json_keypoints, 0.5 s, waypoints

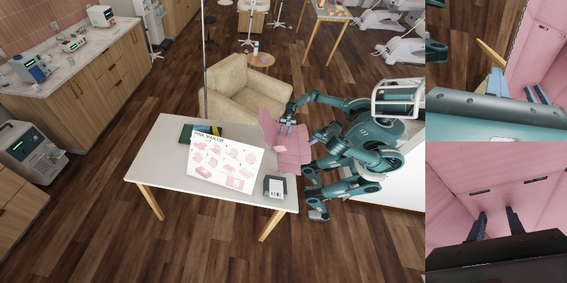R 495 -83 868, 0 42 -91, -100 -1 -1, 40. L 327 -7 881, 41 0 -91, 91 0 41, 0. Base. Camera 826 972 1929, 13 -63 -76, -98 -20 0
{"right": {"points": [495.2, -133.6, 976.7, 525.1, -83.0, 867.9, 465.6, -83.5, 867.6]}, "left": {"points": [277.3, -6.9, 990.4, 335.6, -6.6, 885.0, 317.4, -6.6, 876.8]}, "base": [0.0, 0.0, 0.000]}

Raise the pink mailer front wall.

{"right": {"points": [494.5, -132.0, 965.3, 523.8, -82.2, 855.9, 463.5, -83.0, 856.0]}, "left": {"points": [345.2, -6.0, 1016.5, 403.9, -5.9, 911.4, 385.7, -5.9, 903.1]}, "base": [0.1, 0.0, 0.000]}
